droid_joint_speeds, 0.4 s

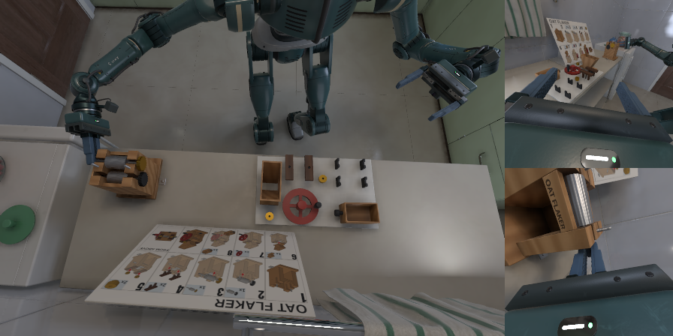R joints 148 127 -124 87 -73 44 -137, 405 -668 135, 96 -1 -26, 26 -6 96, 9. L joints 1 33 22 122 -67 76 -53, 389 217 190, 35 -93 -7, -93 -34 -10, 110. Torso joints 304. Base. Camera 673 -250 739, -29 2 -96, 14 99 -2

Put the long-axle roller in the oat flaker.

[0.03, 0.03, -0.05, -0.03, 0.02, -0.02, -0.07, 1.00, 0.00, 0.00, 0.00, 0.00, 0.00, 0.00, 0.00, 0.00, 0.000, 0.000, 0.000, 0.000]
